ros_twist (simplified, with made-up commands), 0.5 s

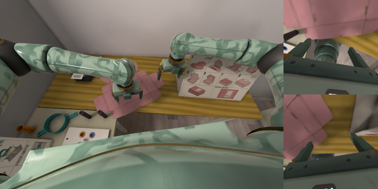R 453 -219 929, 0 0 -100, -1 -100 0, 110. L 347 26 927, 0 0 -100, 0 -100 0, 110. Base. Head -8 62. Camera 121 -9 1378, 47 -7 -88, -14 -99 0

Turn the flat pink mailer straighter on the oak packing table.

right_twist: {linear: {x: 0.054, y: 0.091, z: -0.080}, angular: {x: 0.00, y: 0.00, z: 0.00}}
right_gripper: {position: 0.058}
left_twist: {linear: {x: 0.082, y: 0.114, z: -0.058}, angular: {x: 0.00, y: 0.00, z: 0.00}}
left_gripper: {position: 0.062}
cmd_vel: {linear: {x: 0.000, y: 0.000}, angular: {z: 0.000}}
head: {pan: 0.00, tilt: 0.00}
